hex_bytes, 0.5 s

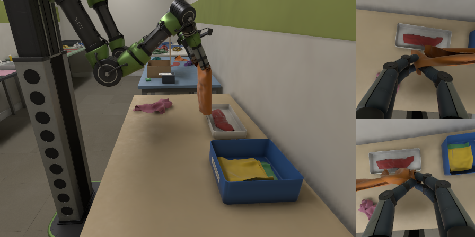R 111 180 970, 43 90 3, 4 1 -100, 0, tips 0 -7 145, 12 6 147, -12 4 147. L 86 195 1179, 43 90 3, 6 0 -100, 0, tips 0 6 145, 12 -2 147, -12 -2 146. Base. Camera 524, 0 40 91, 100 0 0

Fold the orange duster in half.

7DA80782580F7EF7EEFFF80080080080080080080080080082F7FF8107FB7EE804FFF800800800800800800800800800800800800
